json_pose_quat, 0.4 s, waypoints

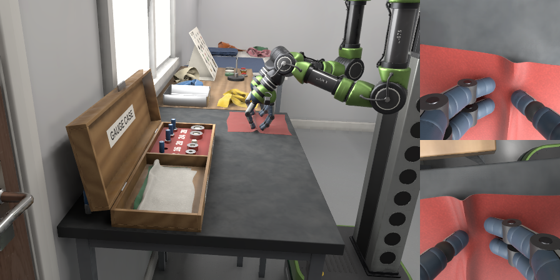R 427 -82 18, -1 0 -100, -100 -1 1, 17, tips 0 -30 145, 12 3 147, -12 6 146. L 432 88 18, 0 0 -100, 100 1 0, 15, tips 0 30 146, 12 -4 147, -12 -2 147. Base. Camera 551 1400 464, 5 -93 -36, -100 -7 3
{"right": {"position": [0.427, -0.082, 0.018], "rotation": [0.003, 0.711, -0.704, -0.003], "gripper": 0.017, "thumb": [0.000, -0.030, 0.145], "index": [0.012, 0.003, 0.147], "middle": [-0.012, 0.006, 0.146]}, "left": {"position": [0.432, 0.088, 0.018], "rotation": [0.002, -0.704, -0.710, 0.001], "gripper": 0.015, "thumb": [0.000, 0.030, 0.146], "index": [0.012, -0.004, 0.147], "middle": [-0.012, -0.002, 0.147]}, "base": [0.000, 0.000, 0.000]}

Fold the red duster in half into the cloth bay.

{"right": {"position": [0.428, -0.083, 0.016], "rotation": [0.003, 0.708, -0.707, -0.004], "gripper": 0.011, "thumb": [0.000, -0.026, 0.145], "index": [0.012, -0.001, 0.145], "middle": [-0.012, 0.001, 0.146]}, "left": {"position": [0.432, 0.088, 0.015], "rotation": [0.001, -0.708, -0.707, 0.003], "gripper": 0.000, "thumb": [0.000, 0.019, 0.143], "index": [0.012, 0.002, 0.144], "middle": [-0.012, 0.005, 0.143]}}
